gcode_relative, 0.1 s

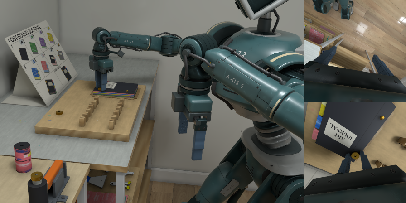R 482 -438 67, 1 0 -100, -49 87 -1, 29. L 320 305 201, -1 -2 -100, 0 100 -2, 110. Base. Camera 551 1015 586, -18 -91 -37, -98 17 5

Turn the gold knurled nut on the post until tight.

T1 G91 G1 X0.0 Y0.0 Z0.0 A0.0 B0.0 C12.0 S29.3
